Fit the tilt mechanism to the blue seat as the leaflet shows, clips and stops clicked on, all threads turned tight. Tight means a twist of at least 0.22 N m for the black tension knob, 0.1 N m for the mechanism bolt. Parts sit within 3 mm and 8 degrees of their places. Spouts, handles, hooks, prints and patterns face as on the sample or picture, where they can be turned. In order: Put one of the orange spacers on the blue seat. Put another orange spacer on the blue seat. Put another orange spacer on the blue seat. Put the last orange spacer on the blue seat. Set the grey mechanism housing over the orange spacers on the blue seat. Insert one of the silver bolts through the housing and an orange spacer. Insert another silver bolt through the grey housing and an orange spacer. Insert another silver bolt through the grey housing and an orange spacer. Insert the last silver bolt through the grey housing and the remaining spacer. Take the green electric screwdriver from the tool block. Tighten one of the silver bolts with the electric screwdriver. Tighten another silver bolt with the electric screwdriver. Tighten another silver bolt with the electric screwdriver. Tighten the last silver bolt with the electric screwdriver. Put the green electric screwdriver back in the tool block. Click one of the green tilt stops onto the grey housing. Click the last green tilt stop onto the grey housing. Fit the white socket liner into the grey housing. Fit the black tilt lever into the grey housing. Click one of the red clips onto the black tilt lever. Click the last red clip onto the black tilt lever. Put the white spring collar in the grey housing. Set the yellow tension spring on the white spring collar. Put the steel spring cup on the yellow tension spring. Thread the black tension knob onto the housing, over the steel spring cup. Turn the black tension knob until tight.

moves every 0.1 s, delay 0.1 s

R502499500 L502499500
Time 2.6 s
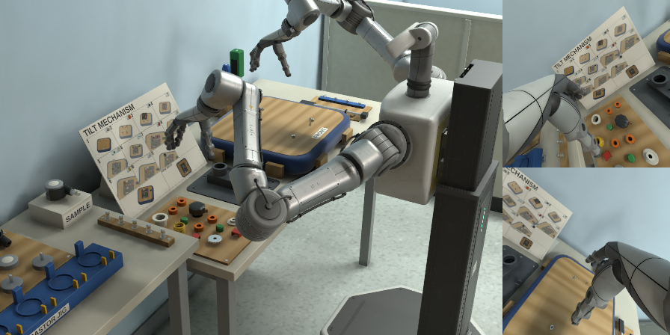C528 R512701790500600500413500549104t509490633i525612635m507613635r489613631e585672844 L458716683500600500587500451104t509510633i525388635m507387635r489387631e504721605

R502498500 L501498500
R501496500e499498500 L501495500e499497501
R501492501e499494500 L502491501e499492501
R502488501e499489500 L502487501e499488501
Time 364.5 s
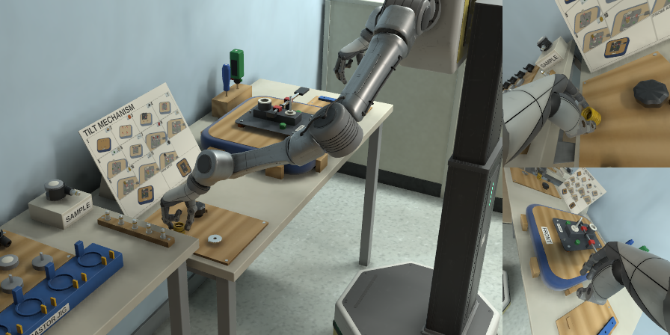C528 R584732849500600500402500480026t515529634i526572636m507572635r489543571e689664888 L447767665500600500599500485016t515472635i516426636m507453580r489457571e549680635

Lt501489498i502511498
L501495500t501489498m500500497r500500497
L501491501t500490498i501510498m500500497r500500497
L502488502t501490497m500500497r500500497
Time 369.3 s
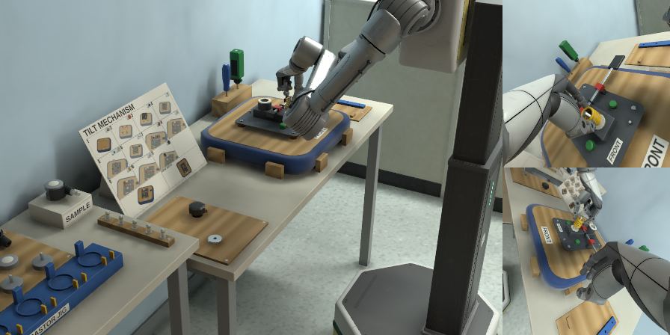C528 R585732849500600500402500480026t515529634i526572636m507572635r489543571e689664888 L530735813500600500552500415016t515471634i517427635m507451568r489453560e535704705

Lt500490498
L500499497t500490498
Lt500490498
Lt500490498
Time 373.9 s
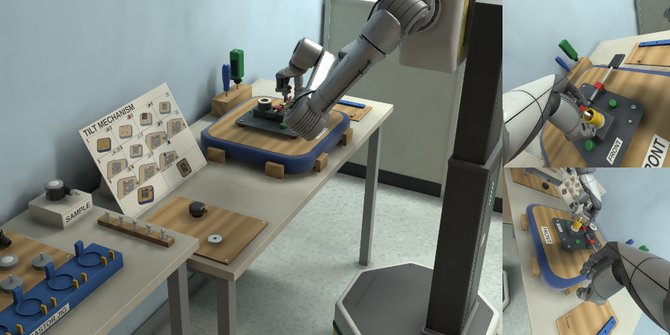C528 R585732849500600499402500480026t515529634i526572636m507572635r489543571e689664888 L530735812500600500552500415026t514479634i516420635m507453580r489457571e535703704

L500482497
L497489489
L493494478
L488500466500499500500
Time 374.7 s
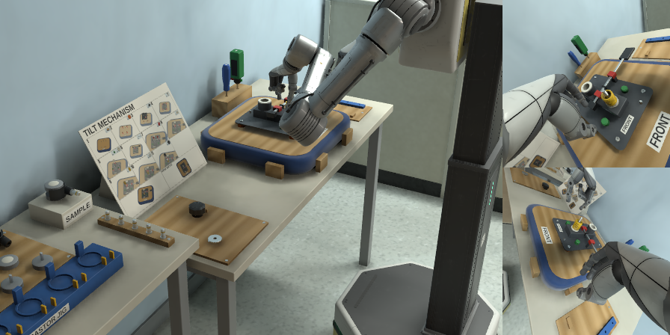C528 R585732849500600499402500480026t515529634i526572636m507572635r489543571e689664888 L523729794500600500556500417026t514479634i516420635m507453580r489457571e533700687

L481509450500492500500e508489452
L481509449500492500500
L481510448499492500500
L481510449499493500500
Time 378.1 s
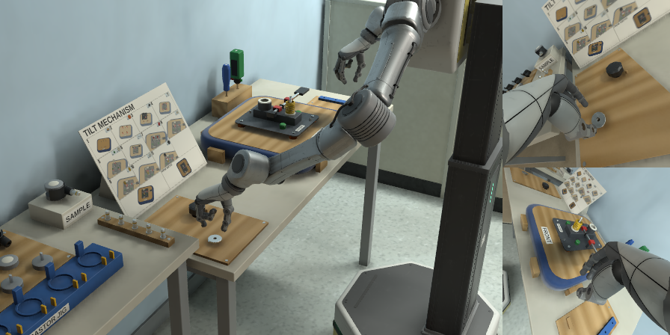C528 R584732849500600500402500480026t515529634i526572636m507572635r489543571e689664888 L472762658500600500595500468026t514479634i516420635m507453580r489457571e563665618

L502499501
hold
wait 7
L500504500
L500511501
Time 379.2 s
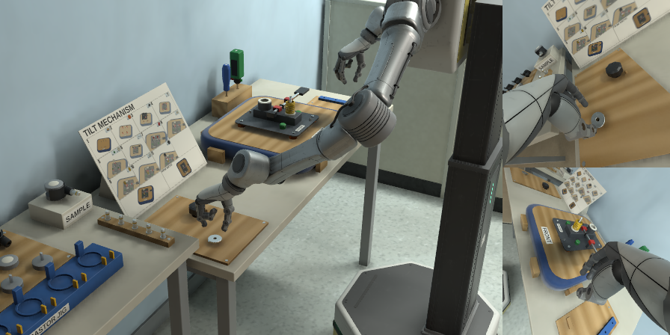C528 R584732849500600500402500480026t515529634i526572636m507572635r489543571e689663888 L472762658500600500595500468026t514479634i516420635m507453580r489457571e563665618

L501518502
L502522501
L501518501
L501511500
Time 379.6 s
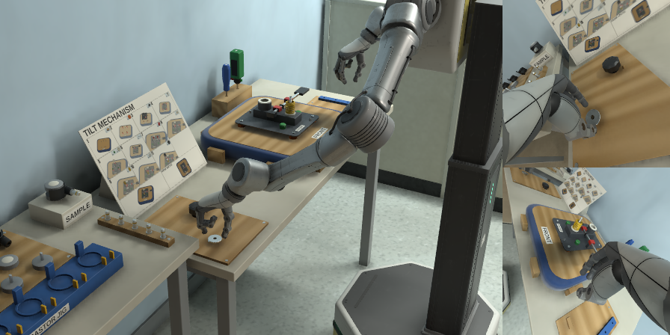C528 R584732849500600500402500480026t515529634i526572636m507572635r489543571e689664888 L472769659500600500595500468026t514479634i516420635m507453580r489457571e563671621

L501505500
hold
L501499500
hold
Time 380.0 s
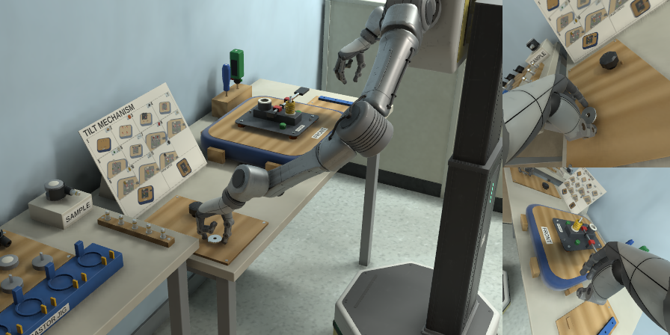C528 R584732849500600500402500480026t515529634i526572636m507572635r489543571e689664888 L472772659500600500595500468026t514479634i516420635m507453580r489457571e563674622

Lt501498500i500502500
Lt501494500i500505500
hold
Lt501495500i500505500
Lt500498499i500503499
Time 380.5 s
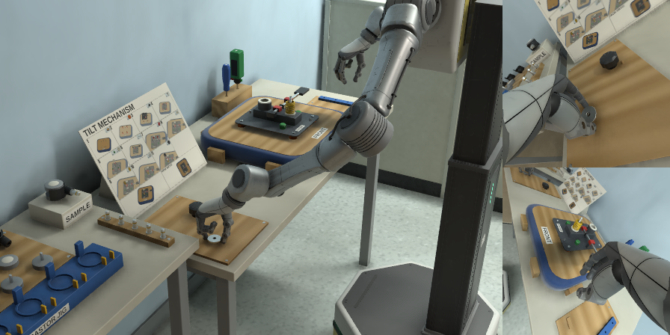C528 R584732849500600500402500480026t515529634i526572636m507572635r489543571e689664888 L472772659500600500595500468021t514475635i516423636m507453580r489457571e563674622

Lt501494498i501507498m500500498r500500498
Lt501489497i501511497m500500496r500500497
Lt501488498r500500497
L501498500t501489498i501510498m500500497r500500497
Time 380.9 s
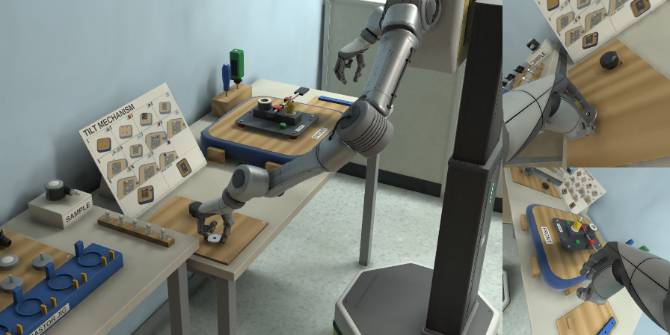C528 R584732849500600500402500480026t515529634i526572636m507572635r489543571e689664888 L472772659500600500595500468019t515474634i516425635m507453577r489457569e563674622

L501495500t500489498m500500497r500500497
L501492500t500489498m500500497r500500497
L502489502t500489498m500500497r500500497
L503488506t500489498m500500497r500499497
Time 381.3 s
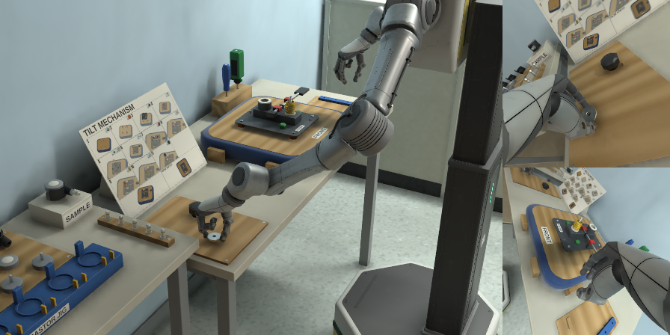C528 R584732849500600500402500480026t515529634i526572636m507572635r489543571e689664888 L472770659500600500595500468019t515473634i516425635m507453573r489457565e563673622

L507486515t500490498m500500497r500499497e501494496
L511484525500501500500t500490498m500500497
L515483537500502500500t500490498m500499497r500499498
L518483545500504500500t500490498
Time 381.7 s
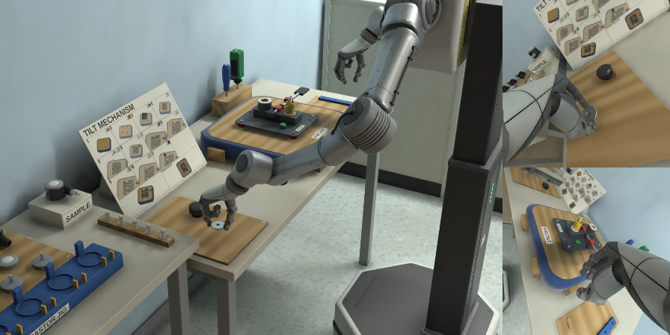C528 R584732849500600500402500480026t515529634i526572636m507572635r489543571e689664888 L475764667500600500594500467019t515473634i516425635m507453569r489456562e564670620

L520484548500506500500t500490498m500499499r500499499
L520484549501507500500t500490498r499498499
L520485549501507499500t500490498
L520485549500508499500t500490498
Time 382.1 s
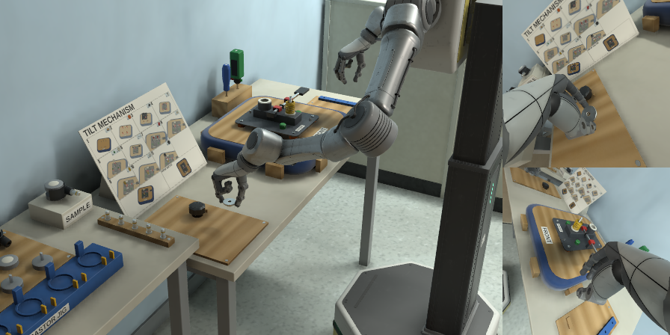C528 R584732849500600500402500480026t515529634i526572636m507572635r489543571e689664888 L483758687500600500591500459019t515473634i516425635m507452568r489453560e565673621

L520484549500508500500t500489498
L520484549501508500500t500490498
L520484549501508500500t500489498e485510514
L520484549500507500500t500489497e483510516
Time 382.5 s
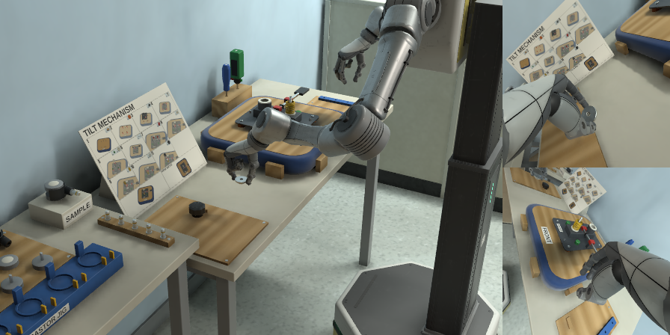C528 R584732849500600500402500480026t515529634i526572636m507572635r489543571e689664888 L491752709500600500586500449019t515473634i516425635m507452568r488453560e562677625

L519484549500507499500t500490497e483513519
L520485549501508499500t500490498e483515522
L520485548501508500500t500490498
L520484548500508500500t500490498
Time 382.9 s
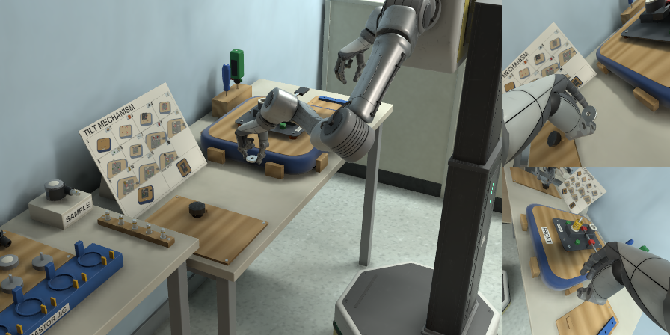C528 R584732849500600500402500480026t515529634i526572636m507572635r489543571e689664888 L499745730500600500580500440019t515474634i516425635m507452568r488453560e555683633

L520484549500508499500t500489498
L519484549501507499500t500489498
L519484549501507500500t499489498
L520484548500508500500t499489498
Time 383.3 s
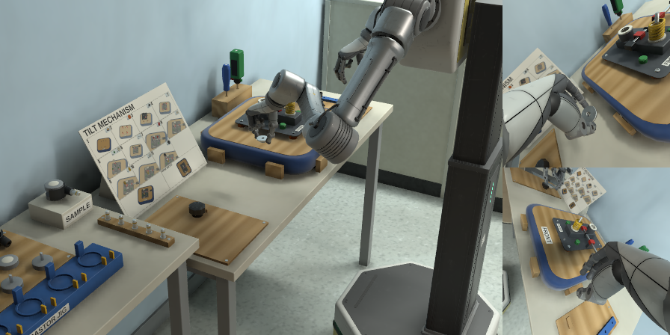C528 R585732849500600500402500480026t515529634i526572636m507572635r489543571e689664888 L507739751500600500573500432019t515474634i516425635m507452568r488453560e548691646

L520485548500508500500t499489498e479512541
L520485548500508500500t499489497
L520484548501507500500t499489497
L520484548501507499500t499490497
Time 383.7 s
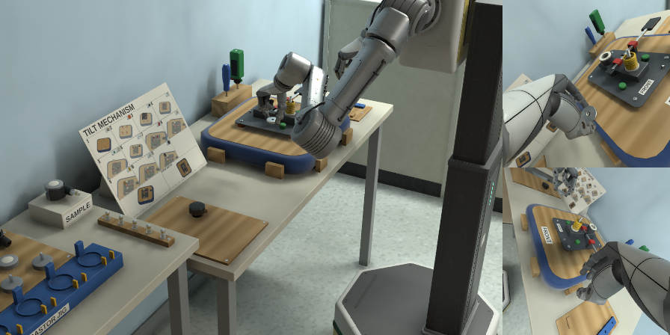C528 R585732849500600500402500480026t515529634i526572636m507572635r489543571e689664888 L515733772499600499564500424019t515473634i516425635m507452568r488453560e539697663

L519484548500508499500t499490498
L519484548500508500500t499490498
L520485548501506500500t499490498e488501551
L520485547501505500500t499489498
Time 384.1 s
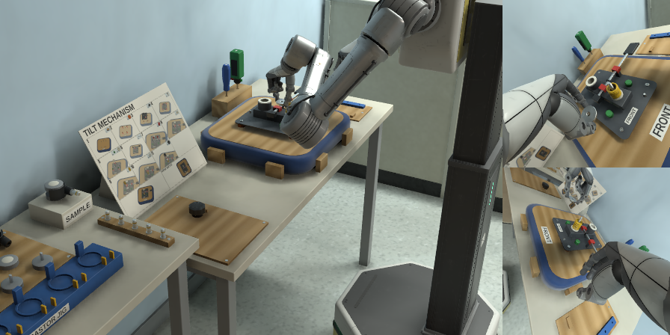C528 R585732849500600500402500480026t515529634i526572636m507572635r489543571e689664888 L523727793500600499556499417019t515474634i516425635m507452568r488453560e533700685

L517488541t499489498
L514493534501502500500t499489498
L510499522t499489498
L505504511t499489498
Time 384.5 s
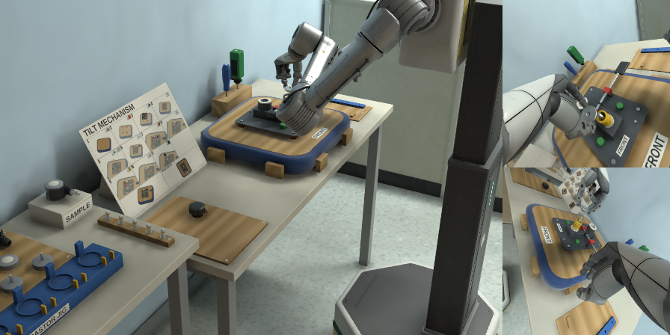C528 R585732850500600500402500480026t515529634i526572636m507572635r489543571e689664888 L529723811500600500552500415019t515474634i516425635m507452568r488453560e531700704

L502509503t499489498
L501509499t499489497
L501506498500500500500t499489497
Lt499489497
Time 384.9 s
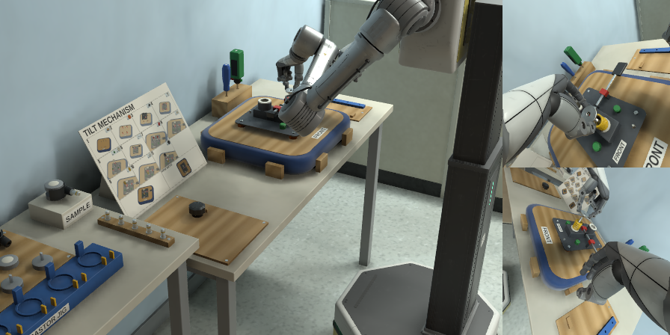C528 R585732849500600500402500480026t515529634i526572636m507572635r489543571e689664888 L530727812500600500552500415019t515473634i516425635m507452568r488453560e533701707

L500499499t499490498
Lt499490498
Lt499490498
Lt499489498
L500499498t499489498
L500499497t499489498
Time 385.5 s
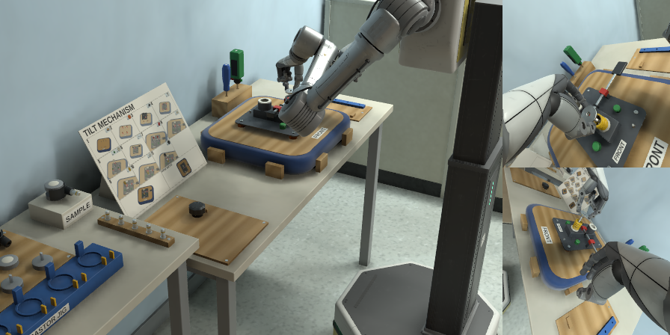C528 R585732849500600500402500480026t515529634i526572636m507572635r489543571e689664888 L530727813500600500552500415019t515474634i516425635m507452568r488453560e533702707

Lt499489497
Lt499489497
Lt499489498
Lt499490498
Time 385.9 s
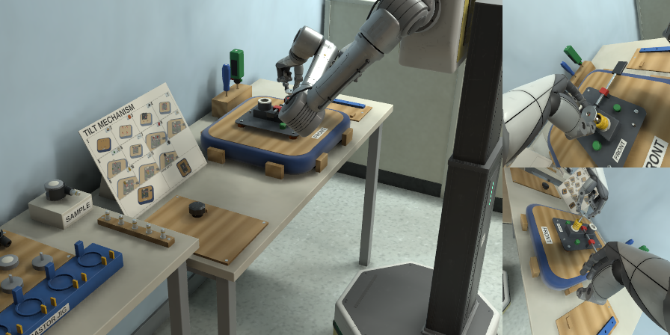C528 R585732849500600499402500480026t515529634i526572636m507572635r489543571e689664888 L530727812500600500552500415019t515473634i516425635m507452568r488453560e533702706

Lt499490498
Lt499489498
Lt499489498
Lt499489497
Lt499489497
L500500499t499489497
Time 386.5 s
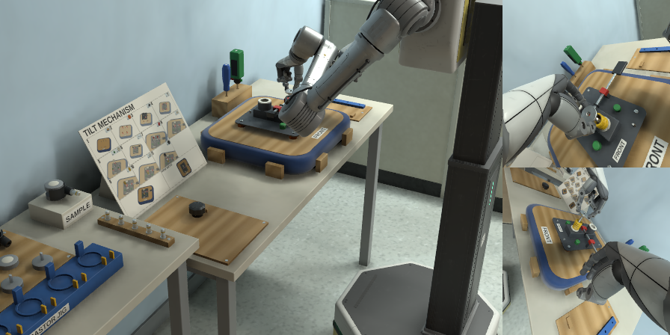C528 R585732849500600499402500480026t515529634i526572636m507572635r489543571e689664888 L530727812500600500552500415019t515473634i516425635m507452568r488453560e533702706

L500501499t499490498
L500502499t499490498
L500503498t498490498
L500503498t498489498
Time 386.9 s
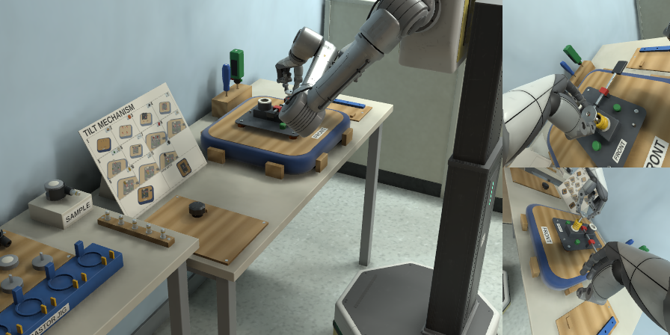C528 R585732849500600499402500480026t515529634i526572636m507572635r489543571e689664888 L530728812500600500552500415019t515474634i516425635m507452568r488453560e533702706

L500503498t498489498
L501503499t498489498
L501503499t498489497
L500502499t498489497
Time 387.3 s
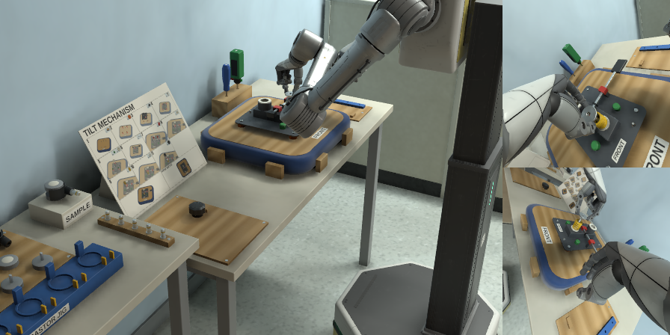C528 R585732849500600500402500480026t515529634i526572636m507572635r489543571e689664888 L530729812500600500552500415019t515474634i516425635m507452568r488453560e534702706

L500501498t498489497
Lt498489498
Lt498489498
Lt498489498
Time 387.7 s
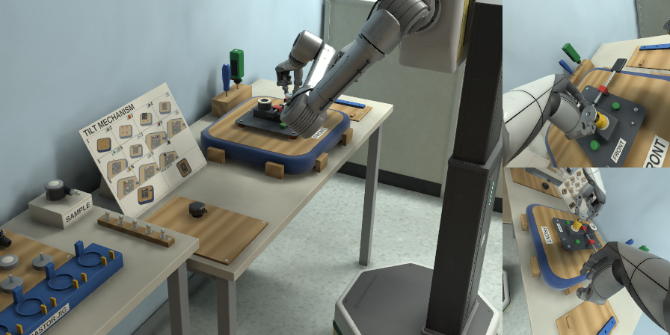C528 R585732849500600499402500480026t515529634i526572636m507572635r489543571e689664888 L530730812500600500552500415019t515474634i516425635m507452568r488453560e534703705

L501501499t498489497
L501506499t498489497
L500509499t498489497
L500508499t498489498
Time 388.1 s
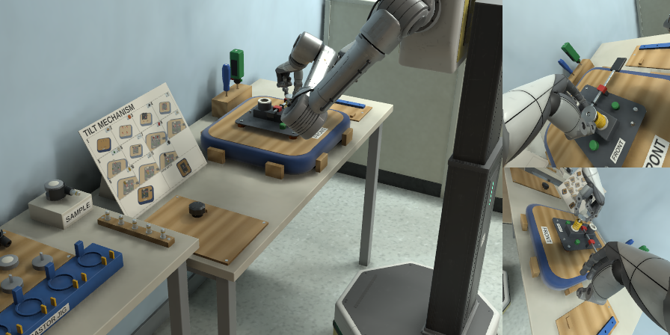C528 R585732849500600500402500480026t515529634i526572636m507572635r489543571e689664888 L530732812500600500552500415019t515474634i516425635m507452568r488453560e534703705

L501507499t498489498
L500506499t498489498
L500504498t498489497
Lt498489497
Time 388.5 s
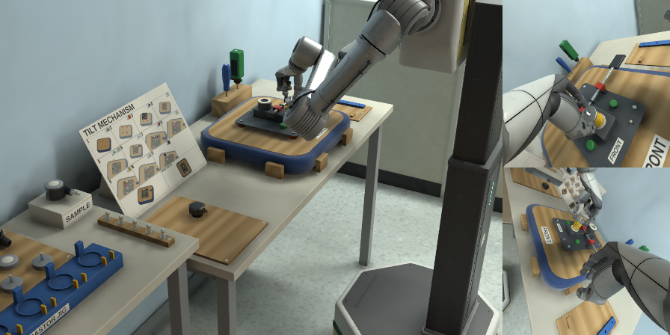C528 R585732849500600499402500480026t515529634i526572636m507572635r489543571e689664888 L530735812500600500552500415019t515474634i517425635m507452568r488453560e536704704

Lt498489497
Lt498489498
Lt498489498
Lt499494499i501505499
Lt500499500i500501500
Lt500501500i500499500
hold
L500500499t500501500i500499500
Li500499500
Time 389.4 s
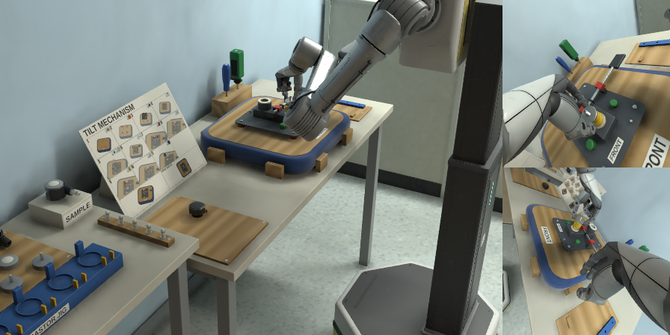C528 R585732849500600500402500480026t515529634i526572636m507572635r489543571e689664888 L530735812500600500552500415022t514476634i517423635m507452568r488453560e536704704

Lt499504500i500496500
Lt499508500i500492500m500501505r500502505
Lt499508500i500492500m500502508r500501505
Lm500502508r500501506
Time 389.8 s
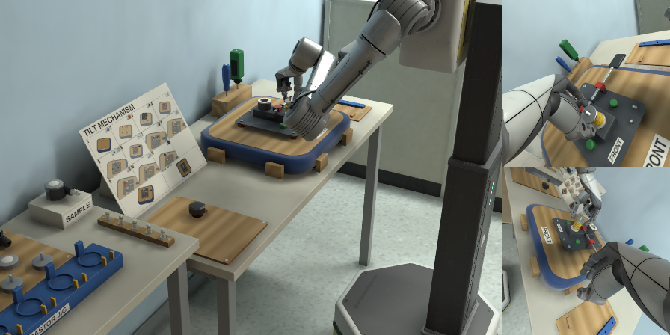C528 R585732849500600499402500480026t515529634i526572636m507572635r489543571e689664888 L530736812500600500552500415028t514480634i516419635m507452569r488454561e536704704

Lm500500506r501501505
Li500499500m500499504r501501505
L501496499m500499503r500502504
L501491499
